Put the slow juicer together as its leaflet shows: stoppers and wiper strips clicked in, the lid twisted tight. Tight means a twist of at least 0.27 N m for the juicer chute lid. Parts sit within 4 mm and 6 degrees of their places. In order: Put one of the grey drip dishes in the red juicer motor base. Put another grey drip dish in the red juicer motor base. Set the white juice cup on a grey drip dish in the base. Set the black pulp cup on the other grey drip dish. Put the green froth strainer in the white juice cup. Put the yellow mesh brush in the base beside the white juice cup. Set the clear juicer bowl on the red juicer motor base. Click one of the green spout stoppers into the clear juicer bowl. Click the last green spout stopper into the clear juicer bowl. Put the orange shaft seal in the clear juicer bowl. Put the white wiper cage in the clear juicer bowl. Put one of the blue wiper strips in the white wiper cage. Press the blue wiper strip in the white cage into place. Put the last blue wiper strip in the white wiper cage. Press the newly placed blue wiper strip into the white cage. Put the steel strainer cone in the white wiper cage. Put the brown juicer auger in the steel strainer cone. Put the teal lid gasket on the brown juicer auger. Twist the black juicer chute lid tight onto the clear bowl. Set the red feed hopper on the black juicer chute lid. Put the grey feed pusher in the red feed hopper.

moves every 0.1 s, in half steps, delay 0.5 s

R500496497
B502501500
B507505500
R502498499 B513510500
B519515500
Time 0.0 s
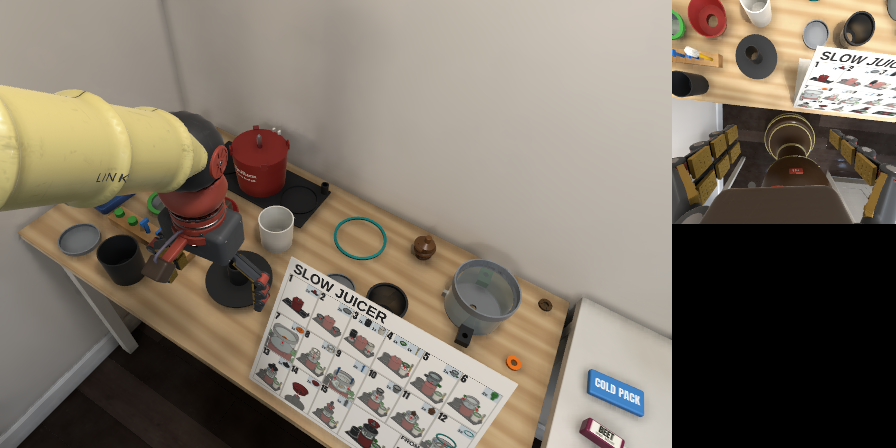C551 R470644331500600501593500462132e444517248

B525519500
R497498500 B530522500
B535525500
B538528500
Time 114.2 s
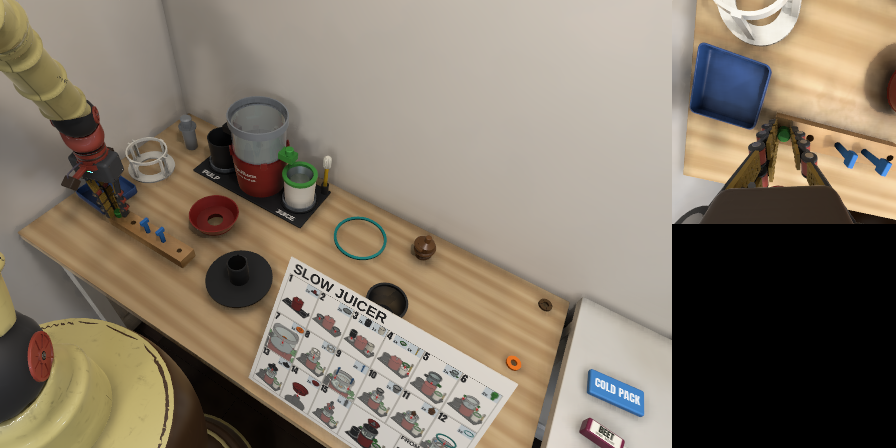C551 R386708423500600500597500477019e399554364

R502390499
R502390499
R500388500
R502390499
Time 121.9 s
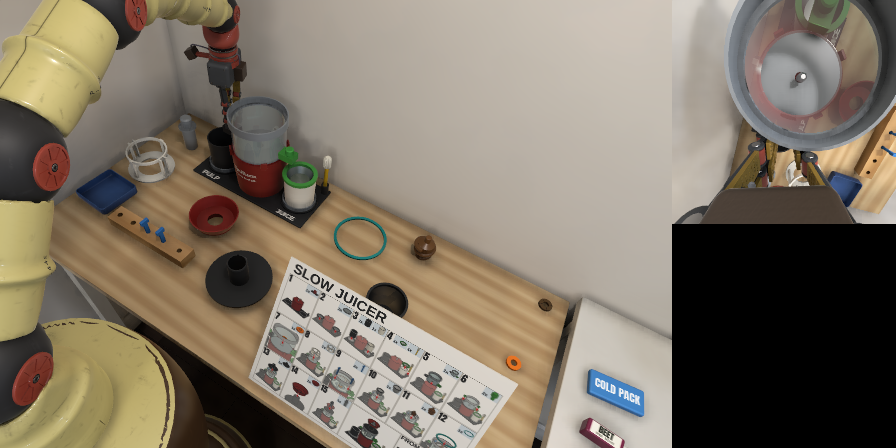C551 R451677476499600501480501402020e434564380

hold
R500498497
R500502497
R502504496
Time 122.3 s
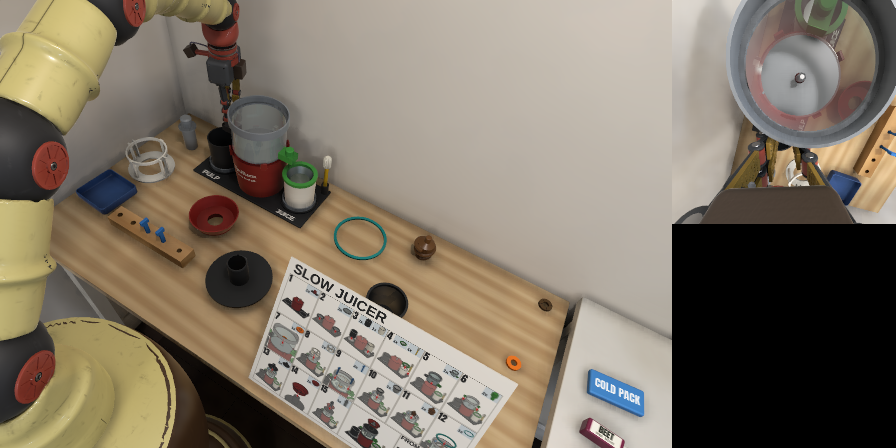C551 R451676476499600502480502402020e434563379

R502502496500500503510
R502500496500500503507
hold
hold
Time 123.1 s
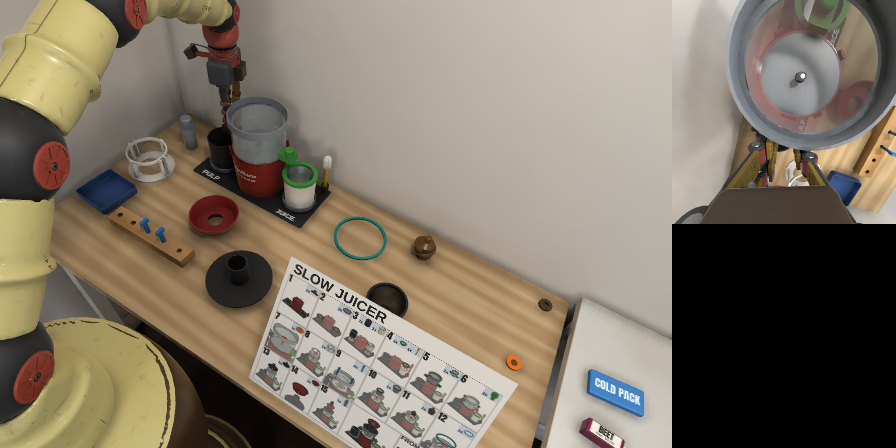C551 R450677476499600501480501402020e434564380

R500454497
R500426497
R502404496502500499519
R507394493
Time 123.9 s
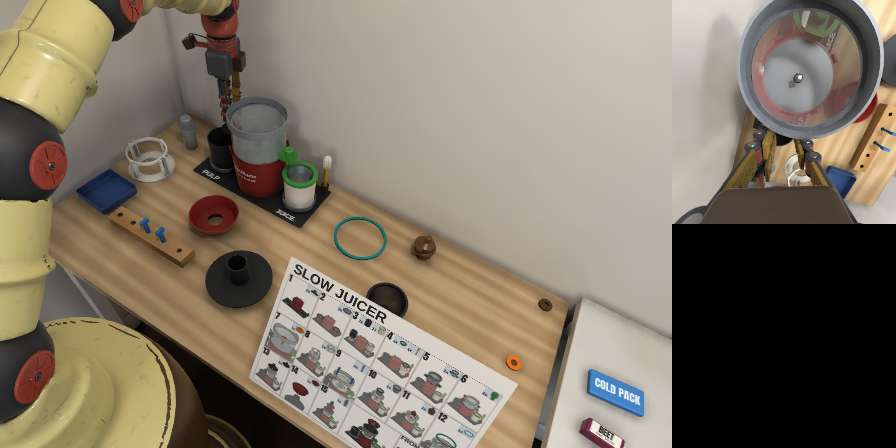C551 R451665476499600501480501402027e434557376

R587508429
R583510427
R581510428
R582512430
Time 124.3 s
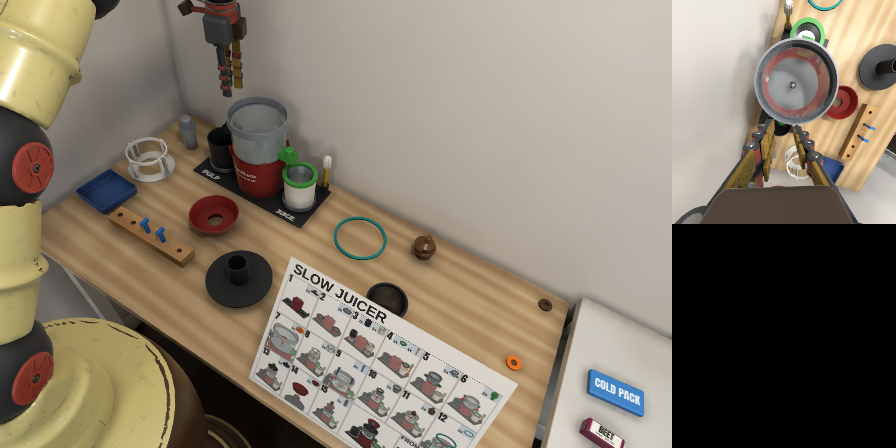C551 R457649470500600502480502402036e437548369

R584514431
R584518431
R582522430
R581524431499502498500
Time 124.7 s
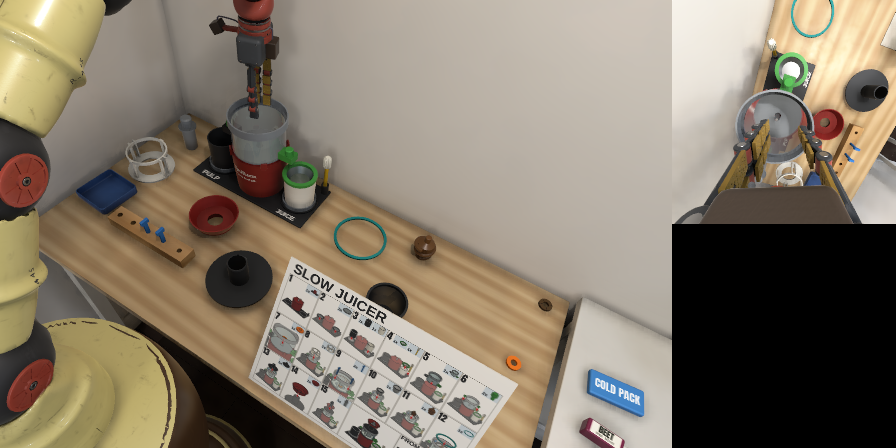C551 R478652453499600502481502402046e445543360

R579526432
R579530432
R580530433
R579530432
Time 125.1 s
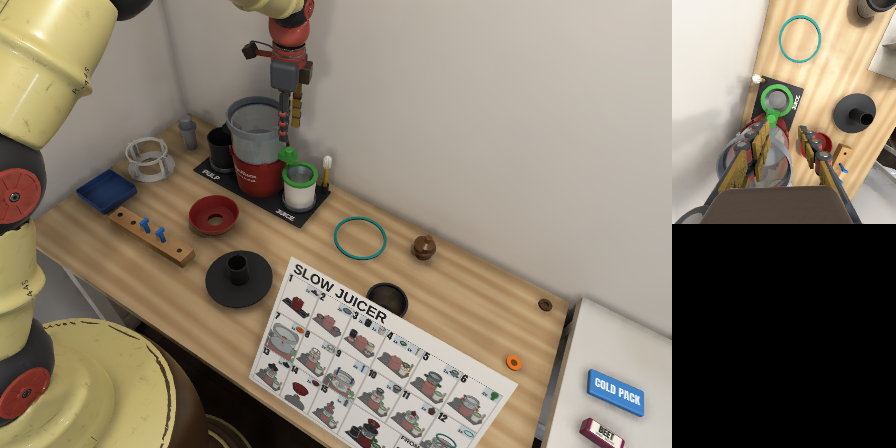C551 R494656441499600502480501402046e453541354

R578530433
R578530433
R578530433
R578528433
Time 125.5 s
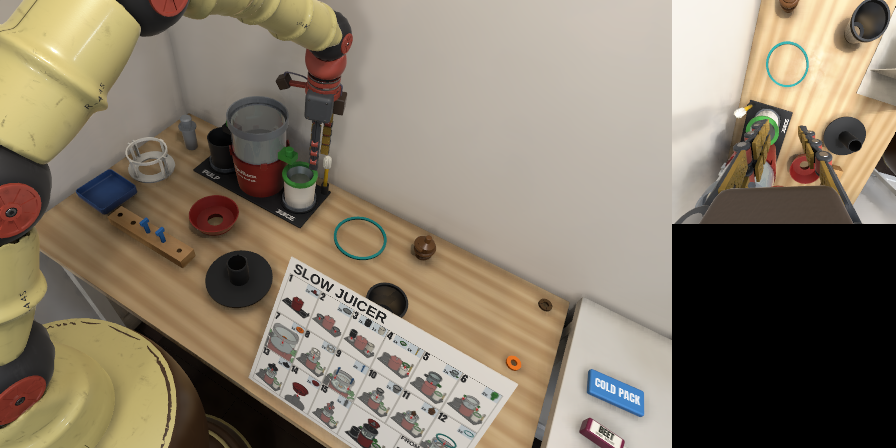C551 R512663426499600501480501402046e461542349

R579528435499502498500
R577530436
R577530436
R576530434
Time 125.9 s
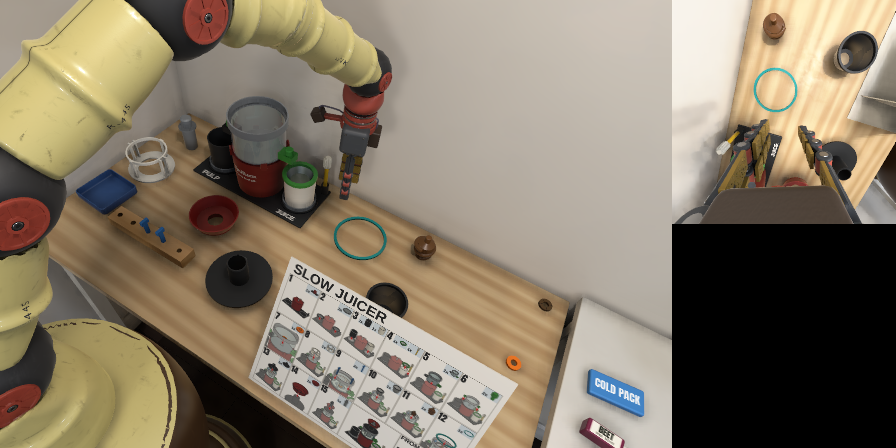C551 R529670412499600501480501402046e471546344

R576528434
R576528434
R576528434
R578528433
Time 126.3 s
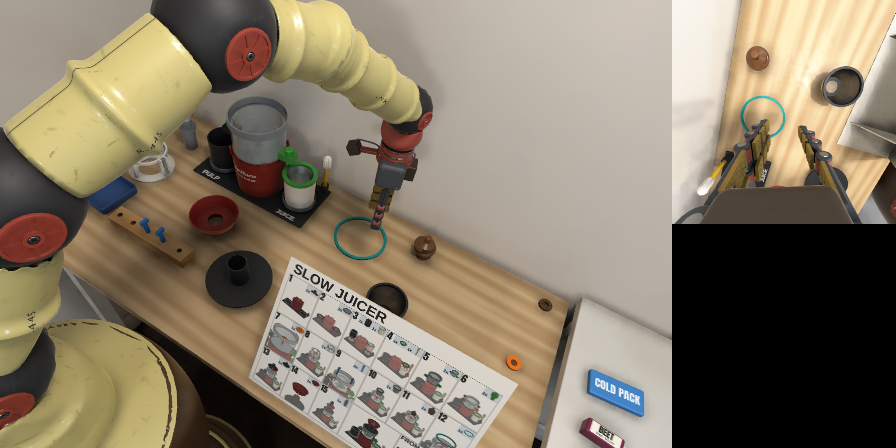C551 R547678397499600501479501402046e482551340

R578528433
R577530436
R577530436
R577528436
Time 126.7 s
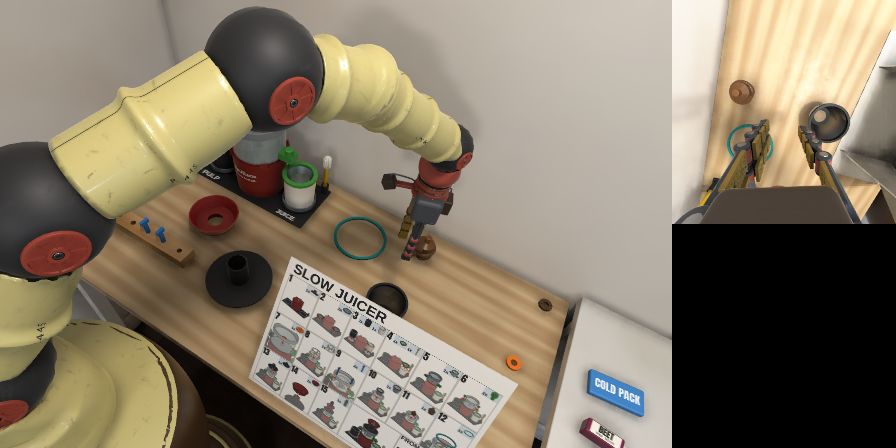C551 R564685383499600501479500402046e493558334

R576528434
R576528434
R576530434499502498500
R577530436
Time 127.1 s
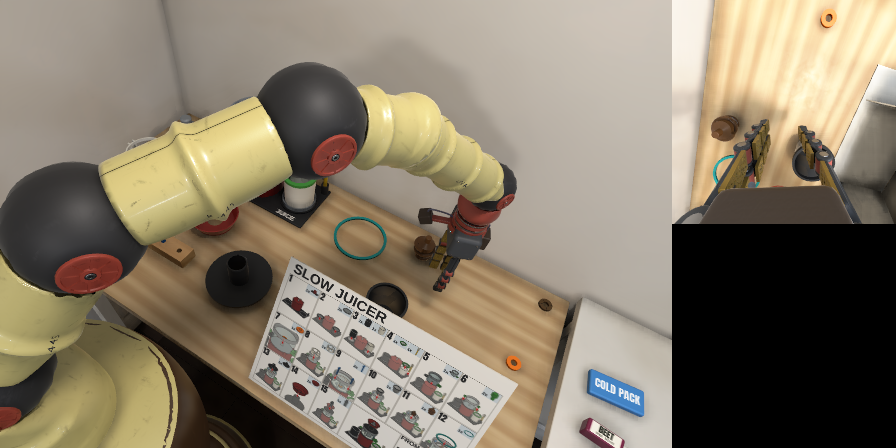C551 R584693367499600501479500402046e504568328

R577530436
R574528438
R567528443
R548526457
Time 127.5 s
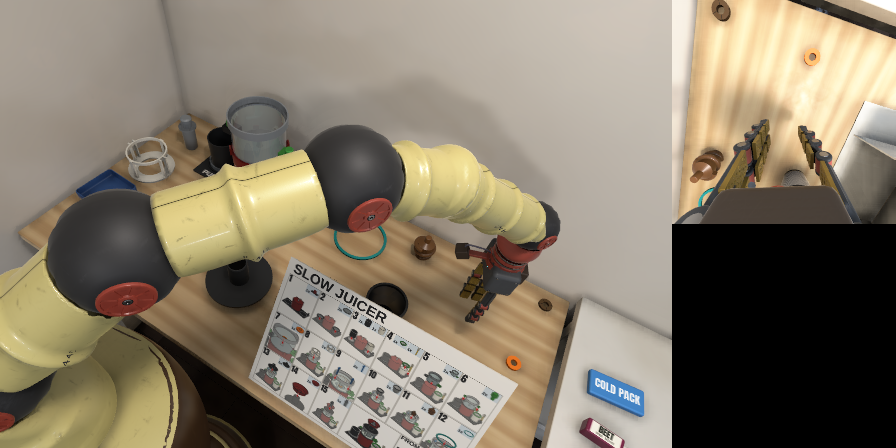C551 R599699354499600500479500402046e514581322

R528522473
R512514489
R502508496
R499502498500500497500
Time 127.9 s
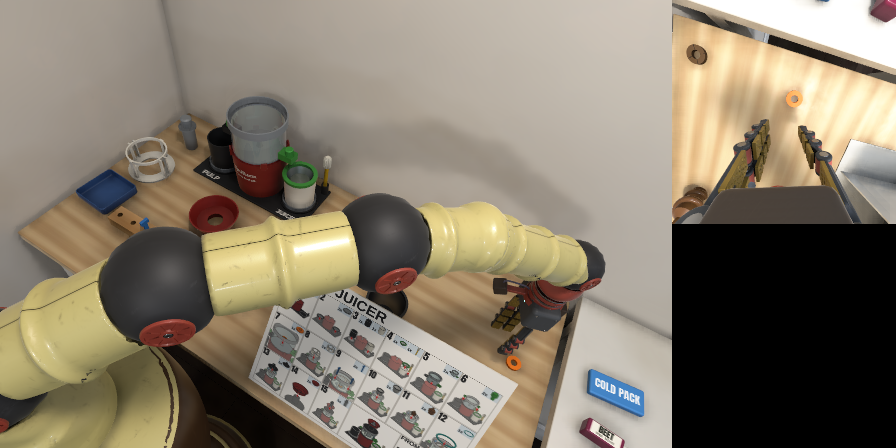C551 R617706341498600500478500402046e524600315

hold
R496494498
hold
hold
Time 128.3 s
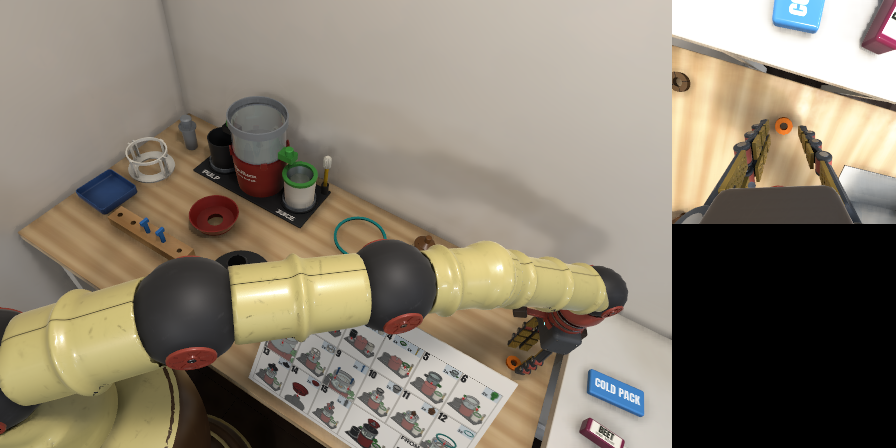C551 R623712336499600500478500402046e526609313

hold
R493496500
R491496501
R491496501
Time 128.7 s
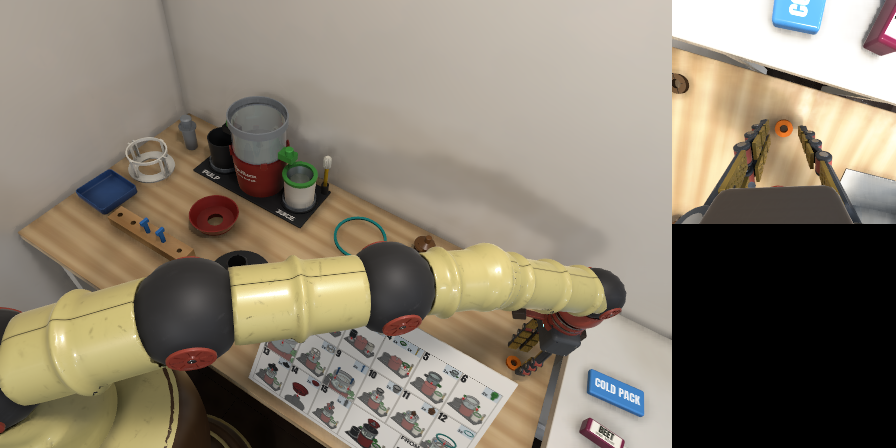C551 R623712335500600500478500402046e526608313

hold
hold
hold
hold
hold
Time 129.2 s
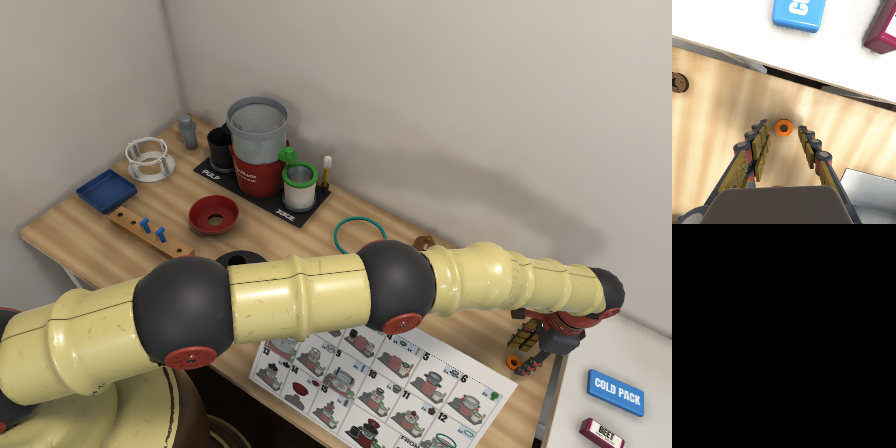C551 R622712336500600500478500402046e525607313

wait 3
R496506498
R498518497
R498524497
R498518497
R497510500
R494504499
R494498499
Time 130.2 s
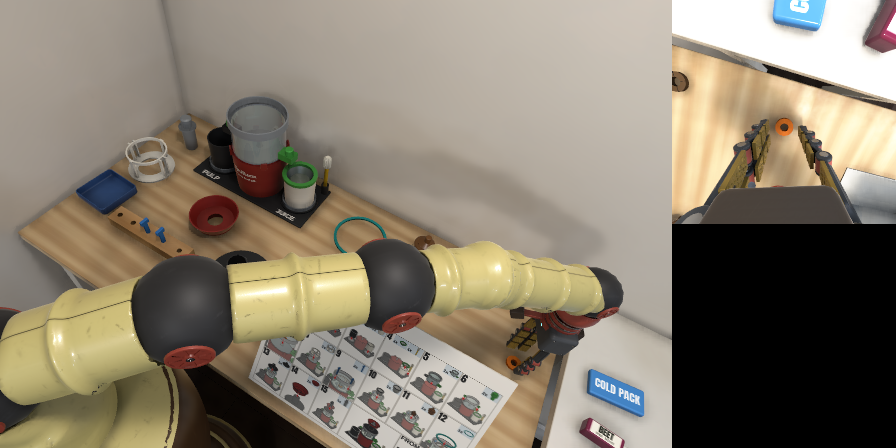C551 R623714336500600500478500402046e526610313

hold
R496496498500500500480
hold
hold
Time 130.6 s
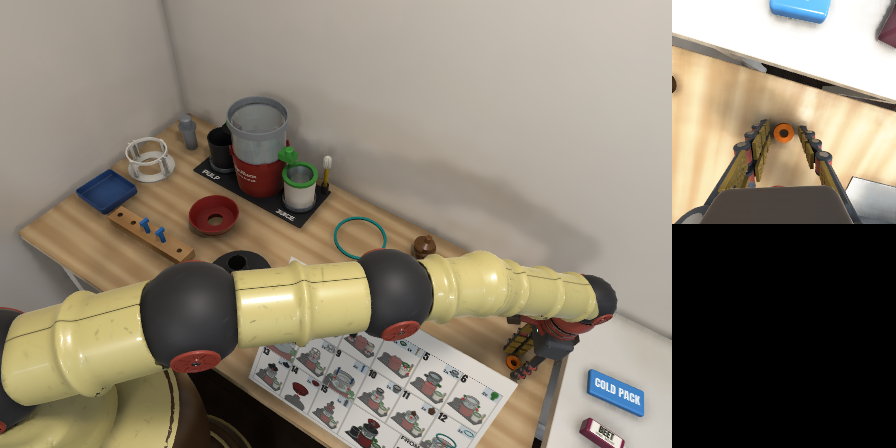C551 R623718336500600500478500402046e526613313

hold
hold
hold
hold
hold
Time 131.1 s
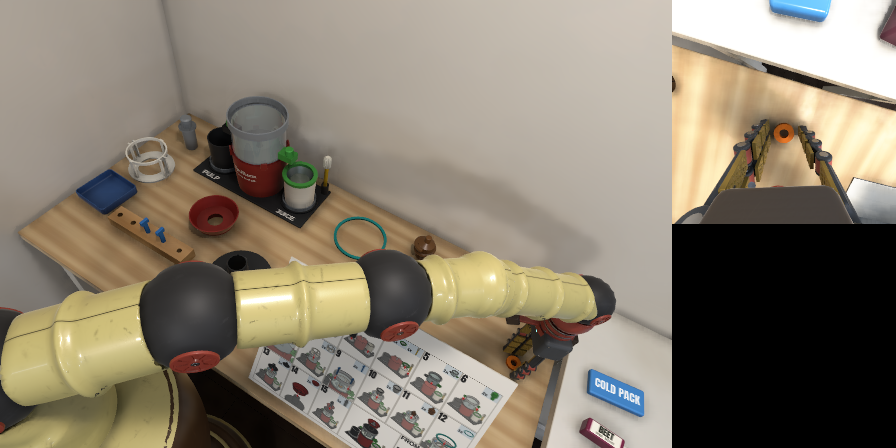C551 R623718336500600500478500402045e526613313

hold
R494496499
hold
hold
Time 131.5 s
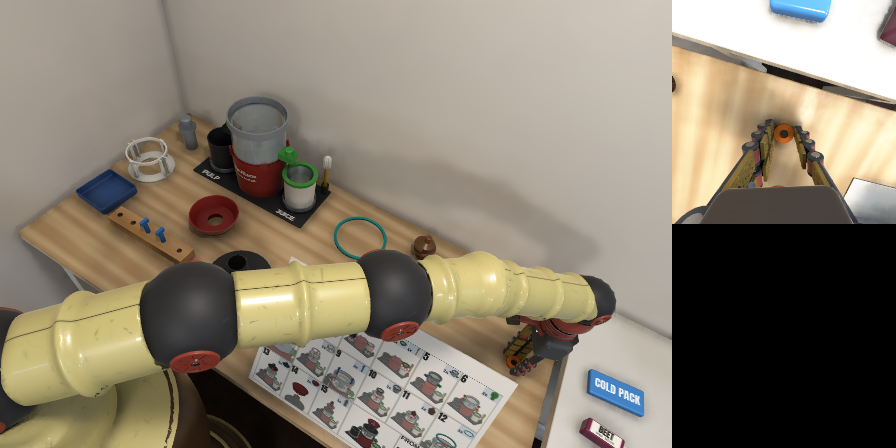C551 R623718336500600500478500402029e526613313

R488478504
R479460512
R459448532
R434452549
R421454561
